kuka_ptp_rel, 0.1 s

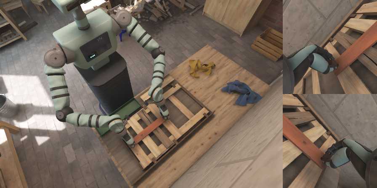R joints 48 37 -51 83 50 -76 75, 576 -177 98, 0 0 -100, 100 -3 0, 15, tips 13 24 104, 20 52 106, 5 51 105. L joints 54 27 -55 75 48 -77 77, 585 89 100, 0 0 -100, -100 3 0, 15, tips 13 -25 104, 20 -52 105, 5 -53 105. Torso joints 335. Base. Camera 823 -211 1085, -41 27 -87, 64 76 -7

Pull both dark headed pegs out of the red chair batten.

R: PTP_REL {A1 -0.21, A2 -0.15, A3 -0.12, A4 -0.28, A5 -0.40, A6 0.45, A7 -0.09}
R: GRIP(0.0)
R: SET_thumb({thumb_x -0.4, thumb_y -2.7, thumb_z 0.5})
R: SET_index({index_x 0.0, index_y 1.0, index_z 0.0})
R: SET_middle({middle_x 0.2, middle_y 1.4, middle_z 1.2})
L: PTP_REL {A1 -0.25, A2 -0.18, A3 -0.16, A4 -0.34, A5 -0.47, A6 0.51, A7 -0.07}
L: GRIP(0.5)
L: SET_thumb({thumb_x -0.5, thumb_y 2.1, thumb_z 0.6})
L: SET_index({index_x 0.1, index_y -0.9, index_z 0.0})
L: SET_middle({middle_x 0.0, middle_y -1.5, middle_z 0.5})
